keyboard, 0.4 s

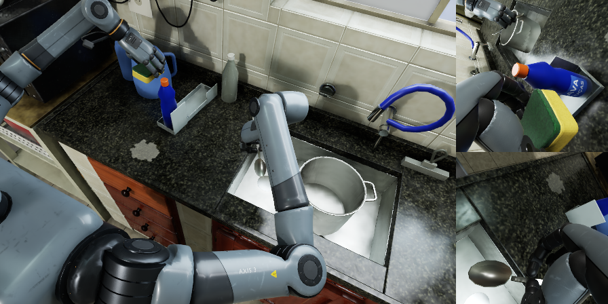R 115 672 513, 28 95 12, -94 25 24, 0, tips 18 35 107, 24 53 109, 6 45 65, -13 42 58. L -242 587 783, 12 91 40, -85 -11 51, 52, tips 17 -10 124, 27 -80 125, 6 -78 125, -15 -72 121. Camera 1654, 3 80 60, 100 -4 0

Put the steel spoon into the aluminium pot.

R> d90 r5 s28 i1 q14 l7 L> d57 r10 w27 k1 e2 j2 x15
